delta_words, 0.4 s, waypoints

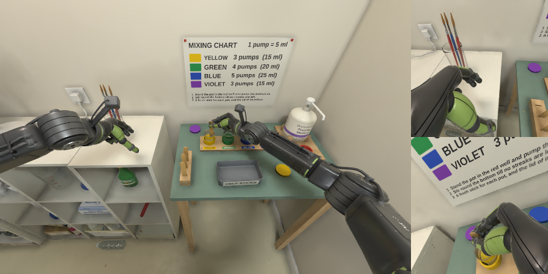R 30 462 575, -85 47 23, 27 1 96, 0, tips 15 39 125, 23 50 126, 6 52 125, -10 43 56, -22 42 51. L -245 383 394, 40 89 23, 51 0 -86, 80, tips 15 1 124, 24 -94 125, 6 -94 125, -10 -40 66, -21 -39 60. Base. Head 0 43. Camera 578, 0 68 73, 100 0 0

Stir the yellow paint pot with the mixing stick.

R left 6 down 1 away 17 tipaway 0 open 1t503516495i498492497m500494497r500500500l500500500 L left 1 down 1 open 1t500500500i500500500m500500500r500500500l501500499 B500500500 E498499
